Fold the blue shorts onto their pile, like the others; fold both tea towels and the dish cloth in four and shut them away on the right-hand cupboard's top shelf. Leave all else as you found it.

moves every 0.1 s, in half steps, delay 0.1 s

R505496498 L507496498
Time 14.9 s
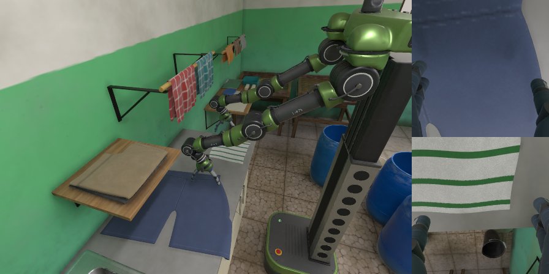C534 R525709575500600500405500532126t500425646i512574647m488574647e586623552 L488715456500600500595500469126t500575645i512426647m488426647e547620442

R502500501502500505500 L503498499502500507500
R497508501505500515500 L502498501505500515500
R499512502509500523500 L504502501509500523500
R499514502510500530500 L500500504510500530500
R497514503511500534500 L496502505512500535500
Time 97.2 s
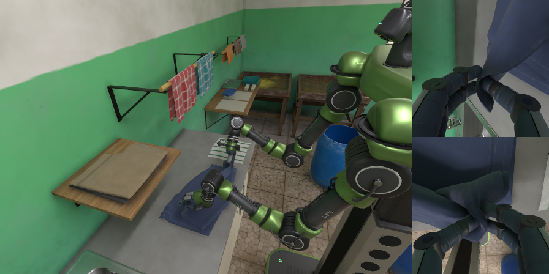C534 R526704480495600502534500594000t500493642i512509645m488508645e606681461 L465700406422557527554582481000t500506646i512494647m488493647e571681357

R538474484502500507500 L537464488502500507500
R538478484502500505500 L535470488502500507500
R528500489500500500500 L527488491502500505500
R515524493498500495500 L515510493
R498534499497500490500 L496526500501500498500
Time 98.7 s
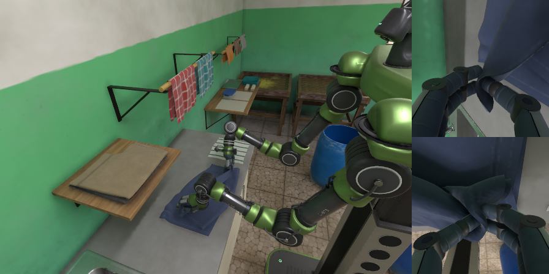C534 R524713480508600497534500594000t500493642i512509645m488508645e602679463 L459710409427563525559578479000t500506646i512494647m488493647e566679359

R471526508497498486500 L462534511497500490500
R469528509495500485500 L463536512497500490500
R469528509495500485500 L463536512497500490500
R469528509495500485500 L463538512495500490500
R470528510495500485500 L463536512495500490500
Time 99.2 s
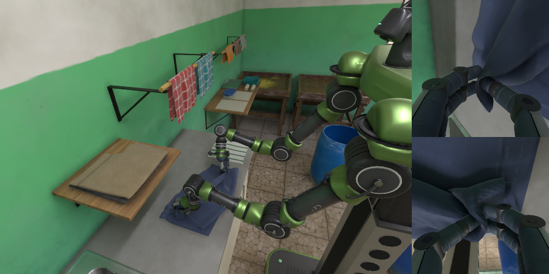C534 R517719482519598493533500594000t500493642i512509645m488508645e592674467 L450718412432569524565572477000t500506646i512494647m488493647e556674364

R470530510495500485500 L461536513495500490500
R471528508495500485500 L463534512497500490500
R481518506 L476524508498500493500
hold
hold
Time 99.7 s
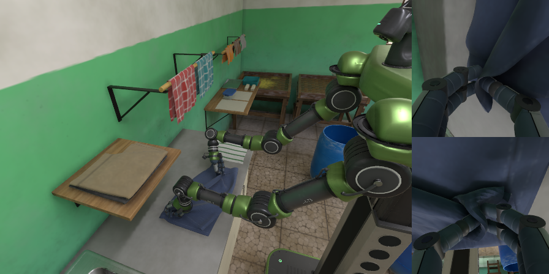C534 R511725484529595490533500594000t500493642i512509645m488508645e580665471 L443726415437574522570567475000t500506646i512494647m488493647e544665369

R503498497500500500500t500512494
R503498497
hold
hold
hold
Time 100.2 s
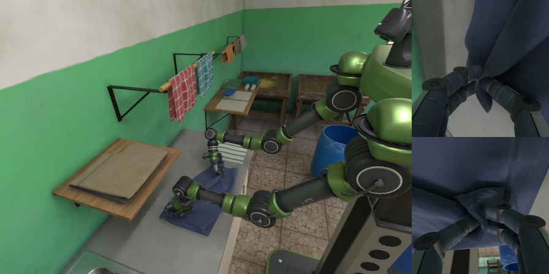C534 R511725484529595489533500594000t500493642i512509645m488508645e579664472 L443726415437574522570567475000t500506646i512494647m488493647e544665369

hold
hold
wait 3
Rt500511495i500490496
Rt500503498i500498498m500498498
Rt500489502i500509501m500510501
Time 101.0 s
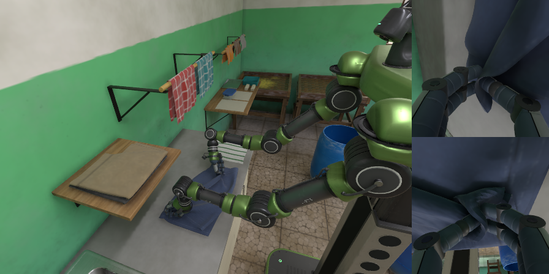C534 R511725484529595489533500594000t500493642i512509645m488508645e579664471 L443726415437574522570567475000t500506646i512494647m488493647e544665369

Rt500482503i500515501m500516502
Rt500481503i500516501m500516502
Ri500510501m500510501
Rt500495501
Rt500499500m500501500
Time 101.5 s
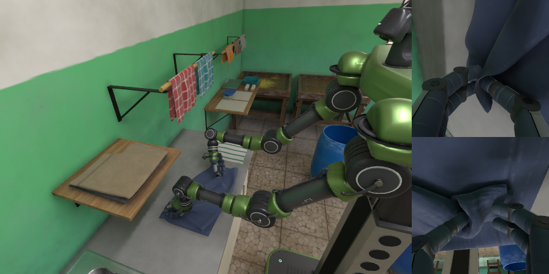C534 R511725484529595489533500594029t500476645i512522646m488522646e579664471 L443726415437574522570567475000t500506646i512494647m488493647e544665369

R503498499t500494500i500507500m500506500
Rt500490500i500511500m500511500
hold
hold
Rt500497500
